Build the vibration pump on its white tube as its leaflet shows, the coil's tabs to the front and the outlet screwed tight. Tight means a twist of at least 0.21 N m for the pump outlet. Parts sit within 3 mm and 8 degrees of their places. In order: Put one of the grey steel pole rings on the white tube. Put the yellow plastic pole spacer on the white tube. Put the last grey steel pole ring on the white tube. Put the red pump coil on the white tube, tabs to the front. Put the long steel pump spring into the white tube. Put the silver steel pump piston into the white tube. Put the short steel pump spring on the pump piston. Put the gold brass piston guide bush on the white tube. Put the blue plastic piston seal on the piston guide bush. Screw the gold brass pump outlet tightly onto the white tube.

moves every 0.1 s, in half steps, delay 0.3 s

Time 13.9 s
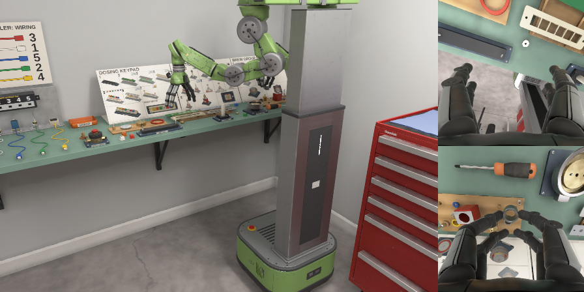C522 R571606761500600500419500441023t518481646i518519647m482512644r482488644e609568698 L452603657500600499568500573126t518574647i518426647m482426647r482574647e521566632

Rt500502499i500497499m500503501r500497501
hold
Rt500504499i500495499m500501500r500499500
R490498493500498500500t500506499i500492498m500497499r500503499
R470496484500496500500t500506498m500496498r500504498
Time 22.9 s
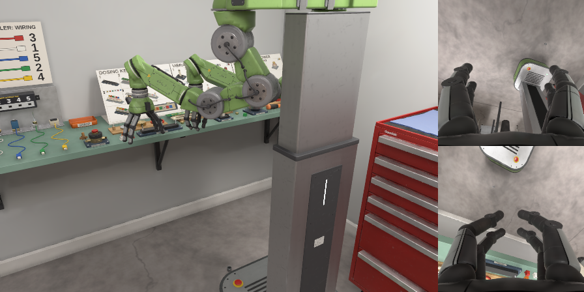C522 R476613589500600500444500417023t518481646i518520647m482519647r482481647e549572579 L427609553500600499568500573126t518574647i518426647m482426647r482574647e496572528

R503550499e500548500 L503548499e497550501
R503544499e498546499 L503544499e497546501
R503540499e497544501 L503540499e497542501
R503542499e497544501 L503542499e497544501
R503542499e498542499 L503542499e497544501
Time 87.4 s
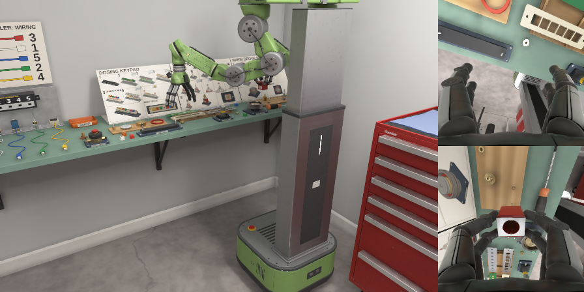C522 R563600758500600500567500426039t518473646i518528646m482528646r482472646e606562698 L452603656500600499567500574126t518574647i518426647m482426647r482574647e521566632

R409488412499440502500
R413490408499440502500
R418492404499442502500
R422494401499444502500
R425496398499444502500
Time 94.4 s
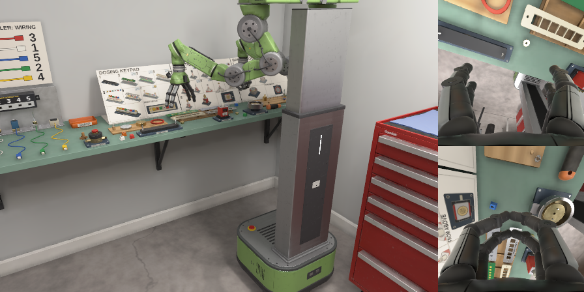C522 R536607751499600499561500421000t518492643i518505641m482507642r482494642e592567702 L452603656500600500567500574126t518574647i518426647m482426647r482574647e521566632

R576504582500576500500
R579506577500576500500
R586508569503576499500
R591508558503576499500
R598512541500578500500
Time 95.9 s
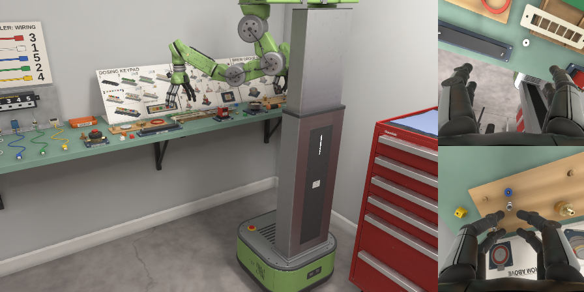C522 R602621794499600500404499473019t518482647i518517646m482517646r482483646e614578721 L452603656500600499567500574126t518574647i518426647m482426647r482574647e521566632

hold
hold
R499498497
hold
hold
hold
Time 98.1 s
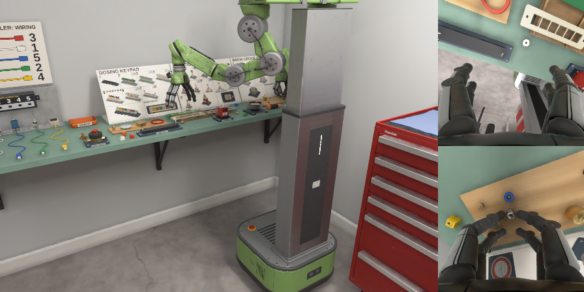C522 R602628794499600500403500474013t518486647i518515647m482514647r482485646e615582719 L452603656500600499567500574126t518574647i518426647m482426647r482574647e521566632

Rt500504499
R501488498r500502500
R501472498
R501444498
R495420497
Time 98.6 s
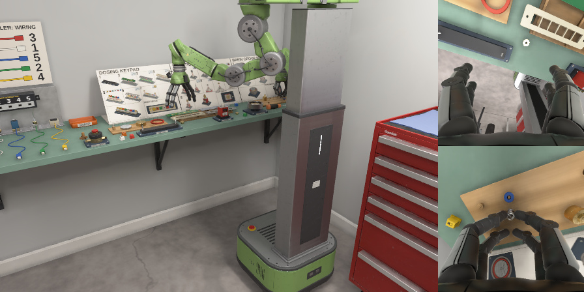C522 R602628793499600500403500474009t518487646i518513646m482509645r482490645e615581719 L452603656500600499567500574126t518574647i518426647m482426647r482574647e521566632

R467408489500494500500
R434412476500488500500
R396436465498484499500
R374462455498480499500
R369478439498478499500
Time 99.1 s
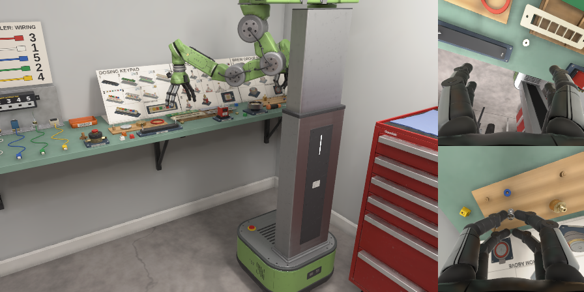C522 R597610792499600501404500471009t518488646i518513646m482509645r482491645e612572720 L452603656500600499567500574126t518574647i518426647m482426647r482574647e521566632

R374486426499478502500
R385490413499480502500
R394492402499480502500
R400494394499478502500
R405496390499478502500
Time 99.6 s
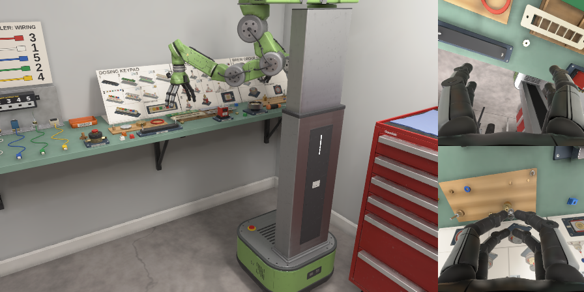C522 R568602779500600501410501456009t518488646i518513646m482509645r482491645e601568715 L452603656500600499567500574126t518574647i518426647m482426647r482574647e521566632

R409498387499480502500
R410498384497480501500
R414498381497480501500
R417498380499480502500
R417500380499478502500
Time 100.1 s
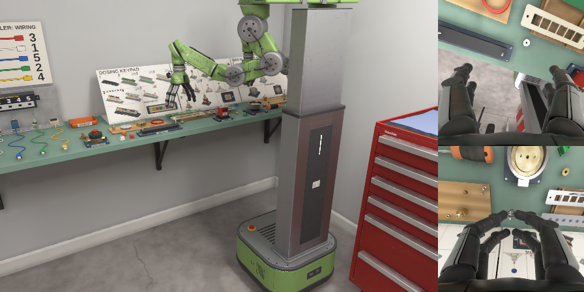C522 R538601747500600501422501438009t518488646i518513646m482509645r482491645e592566699 L452603656500600499567500574126t518574647i518426647m482426647r482574647e521566632

R419500381499478502500
R420500382497480501500
R425500387497482501500
R434504403499484502500
R449512425498488504500
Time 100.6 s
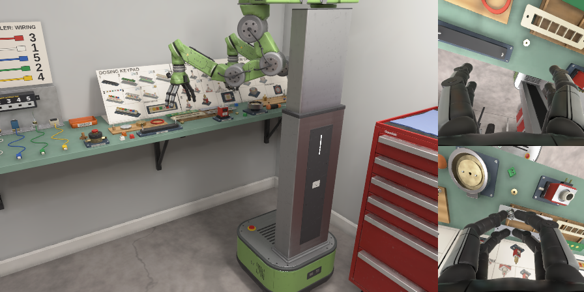C522 R517601718500600501434501425009t518488646i518513646m482509645r482491645e584566691 L452603656500600499567500574126t518574647i518426647m482426647r482574647e521566632

R470520454498492504500
R489522478
R499514493
R501504498
hold
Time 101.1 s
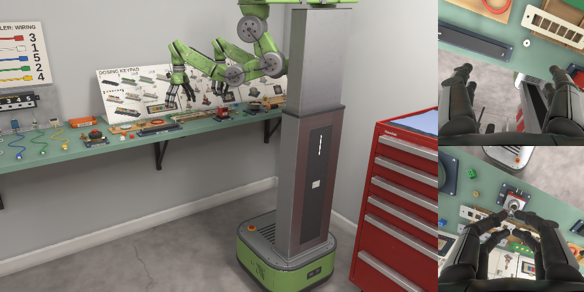C522 R501604694501600501444501417009t518488646i518513646m482509645r482491645e572569683 L452603656500600499567500574126t518574647i518426647m482426647r482574647e521566632

hold
hold
hold
R504498500
R506498501
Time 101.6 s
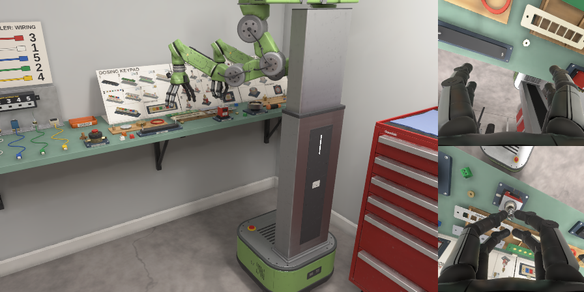C522 R500606694500600500444500417009t518488646i518513646m482509645r482491645e572570683 L452603656500600499567500574126t518574647i518426647m482426647r482574647e521566632

hold
hold
hold
R503504499
R504510500
R504512500
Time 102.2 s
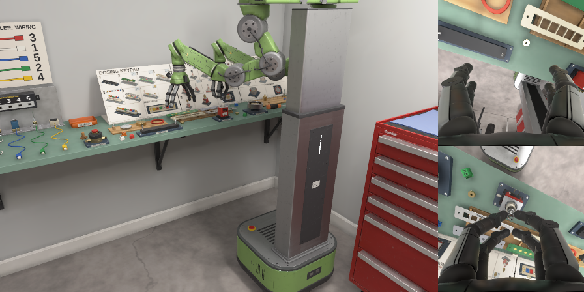C522 R501606694500600500444500417009t518488646i518513646m482509645r482491645e573570683 L452603656500600499567500574126t518574647i518426647m482426647r482574647e521566632

R503514499e501504498
R503512499e501500498
R504512497t500502499i500497499e503502499
R503508499t500501500i500499500e501502498
Rt500499500i500501500m500501500r500499500e498500499
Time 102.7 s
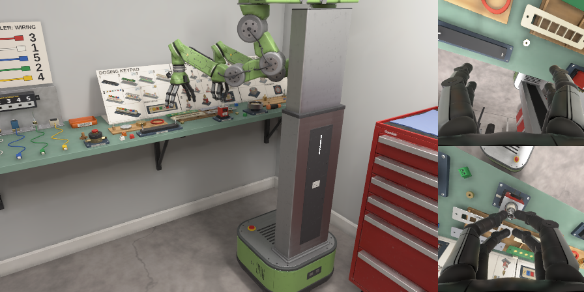C522 R501609694500600500444500417009t518488646i518513646m482509645r482491645e573571683 L452603656500600499567500574126t518574647i518426647m482426647r482574647e521566632

Rt500499500i500501500m500502500r500498500
Rt500498500i500502500m500503500r500497500
Rt500497500i500503500m500503500r500497500
Ri500502500m500503500r500497500
Rm500504501r500497501
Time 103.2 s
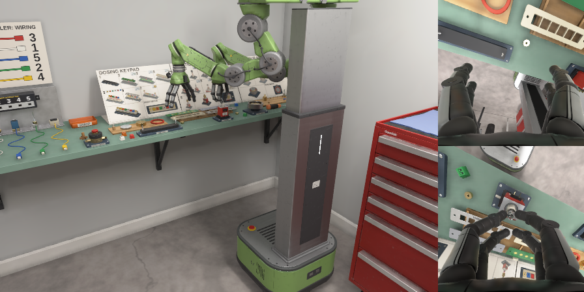C522 R501610694500600500444500417012t518486647i518515646m482510645r482489645e574572683 L452603656500600499567500574126t518574647i518426647m482426647r482574647e521566632

Rr500497501
Rm500503501r500497501
Rm500502501
Rm500502501r500498501
hold
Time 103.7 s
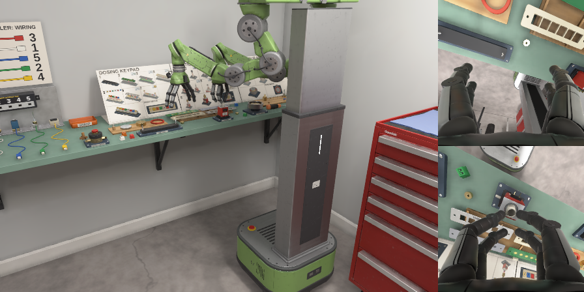C522 R501610694500600500444500417017t518484647i518516646m482515645r482485646e574572683 L452603656500600499567500574126t518574647i518426647m482426647r482574647e521566632

R504496500
R509486509
R518478526500504500500t500502500i500498500m500498500r500502500
R536482560500508500500t500505498i500493498m500493498r500508497
R553492592500512500500t500502500i500499500m500498500r500502500
R564498614500516500500t500505498i500493497m500492497r500508497
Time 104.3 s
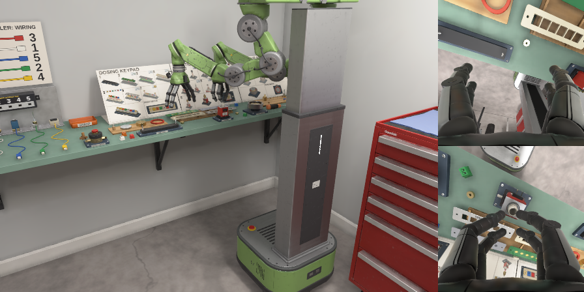C522 R502608696499600500444500417017t518484647i518516646m482516646r482483647e574571684 L452603656500600499567500574126t518574647i518426647m482426647r482574647e521566632

R568498623500516500500t500499501i500502501m500502501r500498501
R570500624501516498500t500498501
R570500624501518498500
R570498624501518498500
R571498625503516499500
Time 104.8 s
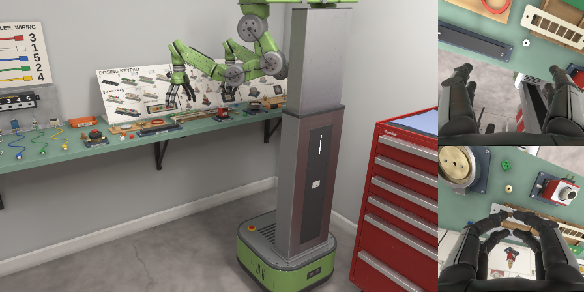C522 R518607727499600500433499426010t518487646i518513646m482512646r482488646e584571695 L452603656500600499567500574126t518574647i518426647m482426647r482574647e521566632

R572500623503516499500
R578498621503518499500
R581498619502518501500
R586500614502518501500
R592500608501518498500
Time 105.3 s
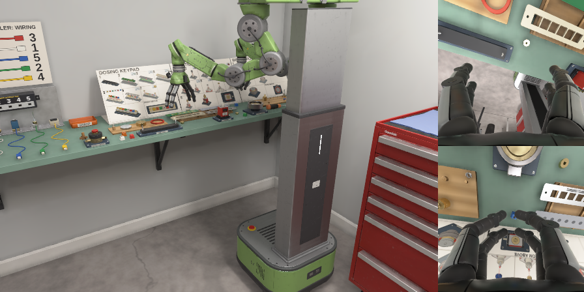C522 R535607758500600500423500436013t518486647i518514646m482514646r482486646e588570706 L452603656500600500567500574126t518574647i518426647m482426647r482574647e521566632

R598498605501518498500
R605500595503520499500
R614500584503520499500
R624502569502520501500
R631502557503520499500
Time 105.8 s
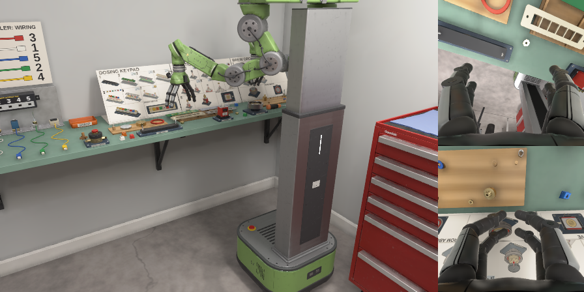C522 R559607788500600499413499451013t518486647i518514646m482514646r482486646e595566722 L452603656500600500567500574126t518574647i518426647m482426647r482574647e521566632

R631504543503518499500
R626506536503518499500
R605518529501514498500
R579530522501510498500
R545532513501506498500
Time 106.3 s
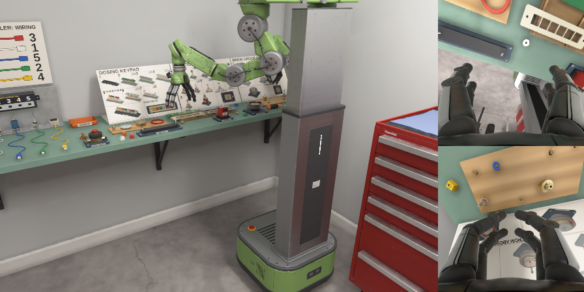C522 R593609805499600500406499467013t518486647i518514646m482514646r482486646e608566731 L452603656500600500567500574126t518574647i518426647m482426647r482574647e521566632

R518528505
R504514500
R500504496502502501500
Re498464495
R499498497500500500500
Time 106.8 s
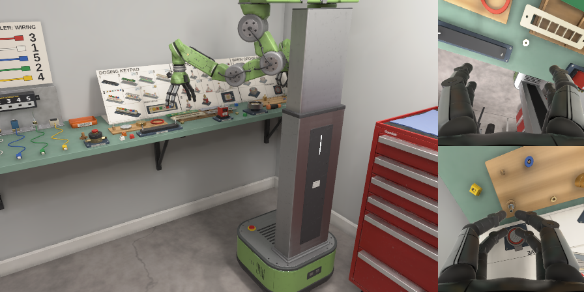C522 R608616810500600500404500474013t518485647i518514646m482514646r482486646e616568734 L452603656500600499567500574126t518574647i518426647m482426647r482574647e521566632

hold
hold
hold
hold
hold
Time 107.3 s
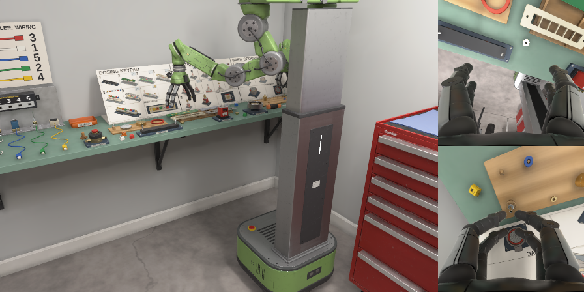C522 R608616810500600500403500474013t518485647i518514646m482514646r482486646e616568734 L452603656500600499567500574126t518574647i518426647m482426647r482574647e521566632

R500498496
hold
R499498497
hold
hold
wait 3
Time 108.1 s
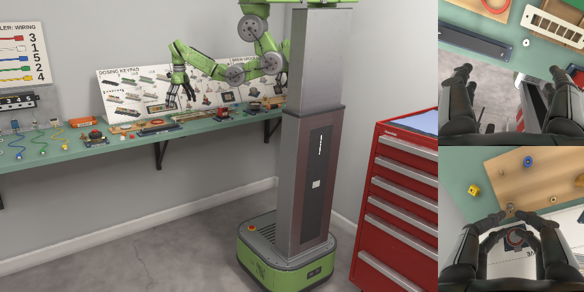C522 R608616809500600500403500474013t518485647i518514646m482514646r482486646e616568734 L452603656500600499567500574126t518574647i518426647m482426647r482574647e521566632

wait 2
R500506500
R502514501
R502518501
R501520498
R501518498
R501512498t500503500i500498500m500498500r500502500
Rt500505500i500496500m500496500r500504500
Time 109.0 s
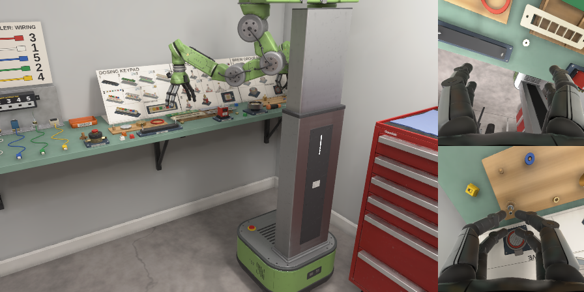C522 R608620810500600500403500474013t518485647i518514646m482514646r482486646e616569734 L452603656500600499567500574126t518574647i518426647m482426647r482574647e521566632

Rt500505500i500496500m500495500
Rt500505500i500496500m500495500r500504500
Rt500505500i500495500m500495500r500504500
Rt500501500i500500501m500495500r500504500
Rt500499499i500500499m500496500r500504500
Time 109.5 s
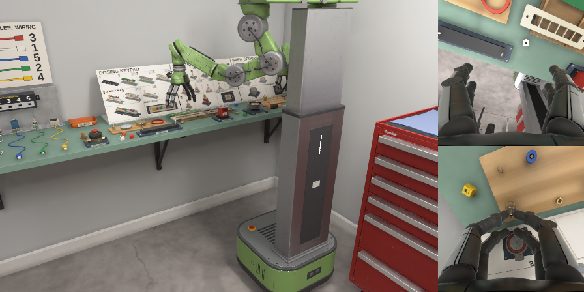C522 R608622810500600500403500474005t518490647i518511646m482510646r482489646e616570734 L452603656500600499567500574126t518574647i518426647m482426647r482574647e521566632

Rt500503498i500496498m500498499r500501499
Rt500507497i500491496m500494496r500506497
Rt500509497i500490496m500492496r500507496
Rt500507498
R502488496i500490496
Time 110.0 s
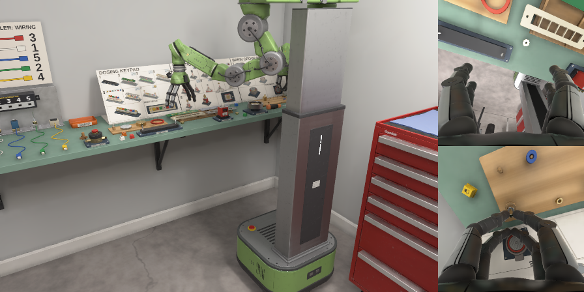C522 R608622810500600500403500474003t518491646i518511647m482506647r482492646e616570734 L452603656500600499567500574126t518574647i518426647m482426647r482574647e521566632

R502472496
R499444497
R496420495
R471410482500494500500
R438412467500490500500
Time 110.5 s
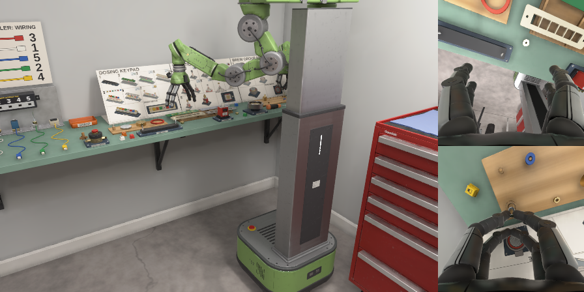C522 R608618810500600500403500474001t518493647i518510646m482505646r482493646e616570734 L452603656500600499567500574126t518574647i518426647m482426647r482574647e521566632

R402436450498486499500
R379462437498482499500
R372480429498480499500
R375486424498480499500
R381490413497480501500
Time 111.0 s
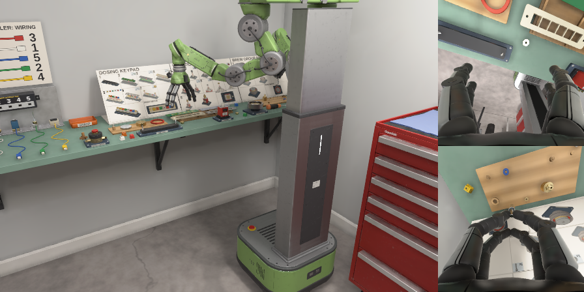C522 R589598800500600501406500465001t518493647i518510646m482505646r482493646e608561729 L452603656500600499567500574126t518574647i518426647m482426647r482574647e521566632

R390492405499480502500
R397492397499480502500
R401494392497480501500
R406496388497480501500
R408498384497480501500
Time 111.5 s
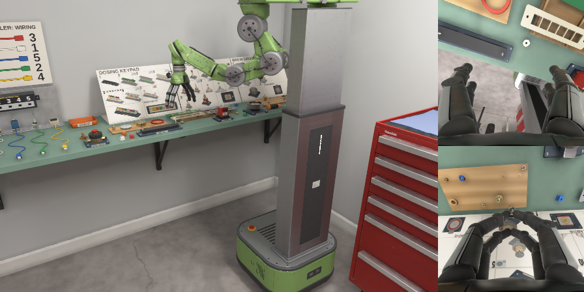C522 R560595779500600501414501450001t518493647i518510646m482505646r482493646e598561718 L452603656500600499567500574126t518574647i518426647m482426647r482574647e521566632

R414498381498482499500
R418498378500482500500
R420500378499482502500
R421500376497482501500
R422500374497482501500
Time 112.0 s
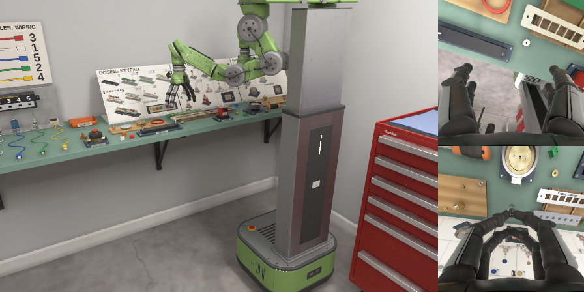C522 R535594748501600501424501435001t518493647i518510646m482505646r482493646e591560703 L452603656500600499567500574126t518574647i518426647m482426647r482574647e521566632

R423498377497482501500
R426498381499482502500
R428500384499482502500
R440506400499486502500
R454512421498490504500
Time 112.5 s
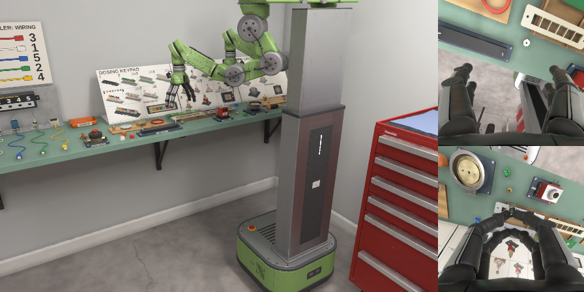C522 R512595712501600501437501422001t518493647i518510646m482505646r482493646e580560689 L452603656500600499567500574126t518574647i518426647m482426647r482574647e521566632

R472520451498492504500
R489522478
R499514493
Re511462497
Re511456497
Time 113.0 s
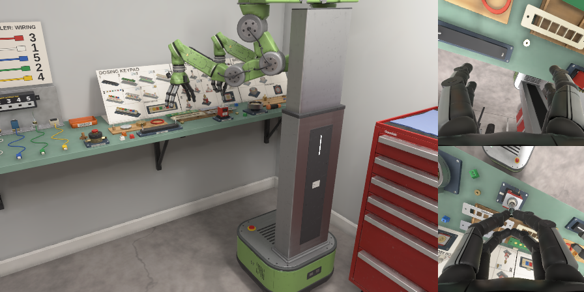C522 R501599694500600501445501417001t518493647i518510646m482505646r482493646e572563683 L452603656500600499567500574126t518574647i518426647m482426647r482574647e521566632

Re510456499
Re510454499
Re510454499
hold
R504500500
hold
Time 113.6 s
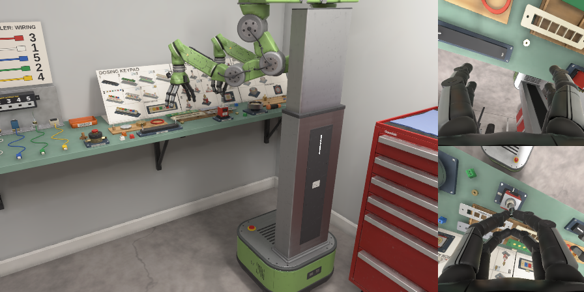C522 R500599694499600501445500417001t518493647i518510646m482505646r482493646e572564683 L452603656500600499567500574126t518574647i518426647m482426647r482574647e521566632

hold
Re510454499
Re510454499
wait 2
R505504503
R506508506
R505514503
R504518500500500500500e501506498
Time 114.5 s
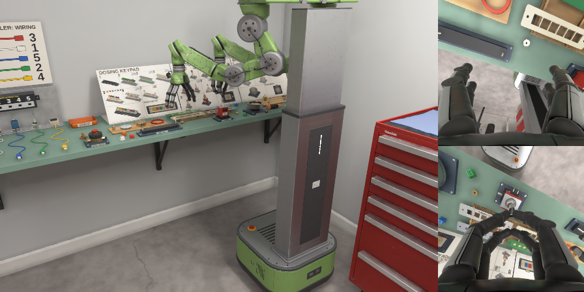C522 R501600694499600500445500417001t518493647i518510646m482505646r482493646e573564683 L452603656500600499567500574126t518574647i518426647m482426647r482574647e521566632

R503528499e503508499
R503536499e507512499
R503532499
R503522499
hold
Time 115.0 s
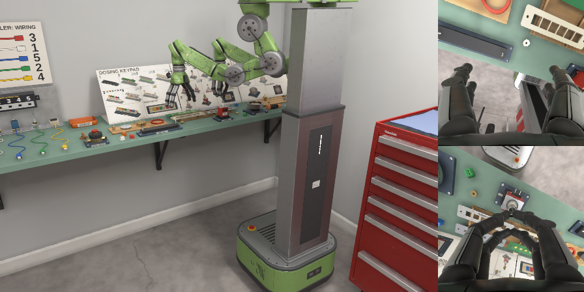C522 R501606695500600500445500417001t518493647i518510646m482505646r482493646e574568683 L452603656500600499567500574126t518574647i518426647m482426647r482574647e521566632

hold
hold
hold
R503500499t500504499i500494499m500497499r500503499
Rt500489503i500511504m500515505r500486505
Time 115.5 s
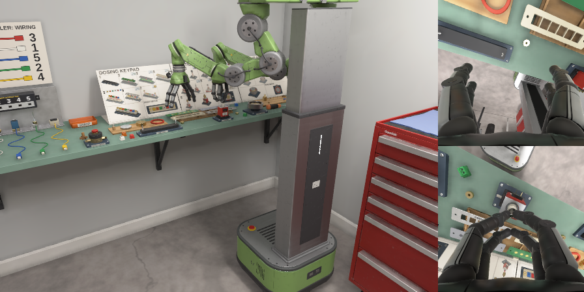C522 R501610695500600500445500417001t518493647i518510646m482505646r482493646e575569683 L452603656500600499567500574126t518574647i518426647m482426647r482574647e521566632

Rt500462506i500535506m500531507r500459507
Rt500443502i500558501m500553504r500449504
Rt500453498i500544499m500554497r500455499
Rt500470494i500534494m500540494r500466494
Rt500486495m500521494
Ri500510497
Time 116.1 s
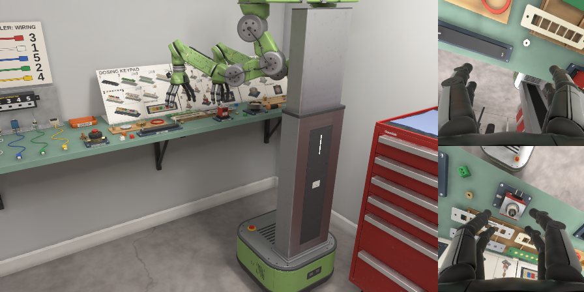C522 R501610695500600500445500417087t518447653i518551653m482544653r482452653e575569683 L452603656500600499567500574126t518574647i518426647m482426647r482574647e521566632

Rr500496498
Rt500498500
Rt500499500
R504488500t500511500i500495500m500494500r500505500
R505470503t500513500i500489500m500489500r500511500
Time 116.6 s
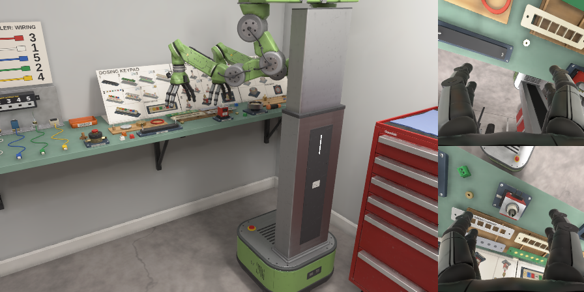C522 R501610695500600500445500417126t518426647i518574647m482574647r482427647e575569683 L452603656500600499567500574126t518574647i518426647m482426647r482574647e521566632

R514464521500508500500t500511500i500489500m500488500r500511500
R532476547500520500500t500507499i500490499m500489499r500510499
R544488567500528500500t500506500i500490500m500489500r500511500
R548496576500530500500t500505500i500490500m500488500r500511500
R548498576500528500500t500505500i500489500m500488500r500512500
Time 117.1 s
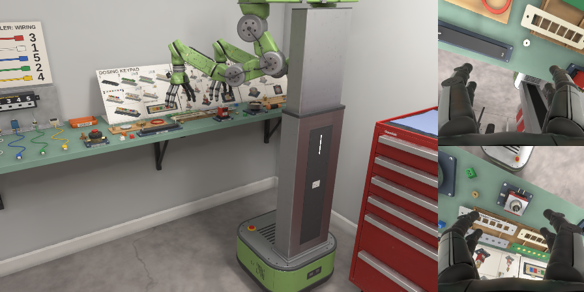C522 R504605700499600500439500421106t518440647i518561647m482560647r482439647e576567685 L452603656500600500567500574126t518574647i518426647m482426647r482574647e521566632

R549500574501528498500t500506500i500489500m500488497r500511499
R547498573501530498500t500507500i500489496m500488491r500511494
R547498573501530498500t500508500i500489491m500487486r500512488
R549500574500530500500t500509498i500488485m500489487r500512485
R551500573500530500500t500509494i500489487m500489492r500511489
